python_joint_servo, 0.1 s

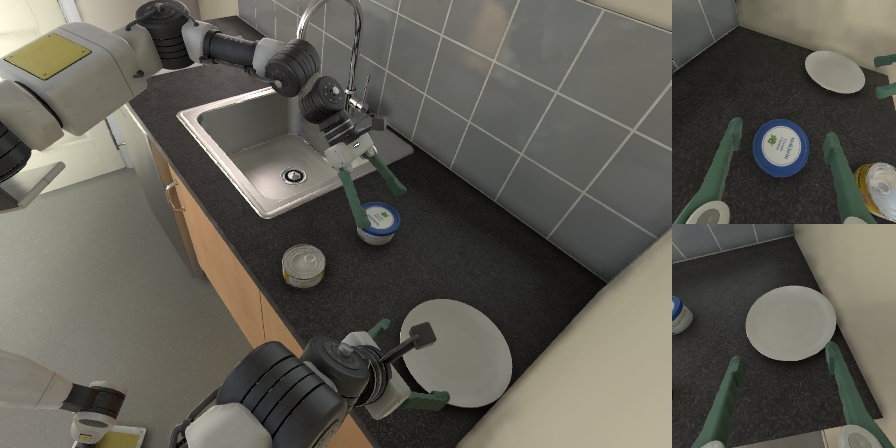R joints 131 -3 -88 54 -51 -8 -77, 826 130 62, 53 47 -71, 66 -75 0, 124. L joints 150 65 -114 87 -40 16 90, 766 456 84, 63 -39 -67, -52 -85 1, 124. Torso joints 304. Camera 688 -123 637, -2 67 -74, 99 12 9
right.servo_j([2.287, -0.044, -1.544, 0.943, -0.887, -0.139, -1.339])
right.gripper.move(0.124)
left.servo_j([2.620, 1.134, -1.995, 1.517, -0.696, 0.275, 1.571])
left.gripper.move(0.124)
torso.move(0.304)

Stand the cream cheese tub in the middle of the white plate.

right.servo_j([2.286, -0.046, -1.545, 0.939, -0.886, -0.137, -1.341])
left.servo_j([2.561, 1.143, -1.991, 1.525, -0.646, 0.252, 1.558])
